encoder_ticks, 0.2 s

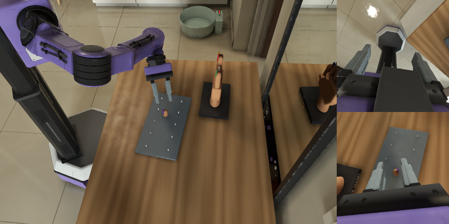R joints 128 68 31 122 16 134 102, 375 -465 934, -16 -73 -66, -98 22 0, 36. L joints 152 14 58 90 1 -104 88, 423 27 1209, 0 0 -100, 0 -100 0, 94. Torso joints 755. Base. Camera 179 -1066 1716, 19 56 -81, 91 -40 -6
3499,2823,2397,3432,2225,3578,3205,36,3773,2212,2709,3074,2062,864,3051,94,755,0,0,2048

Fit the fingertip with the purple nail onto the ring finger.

3542,2954,2419,3447,2257,3511,3154,36,3773,2212,2709,3074,2063,864,3052,94,755,0,0,2048
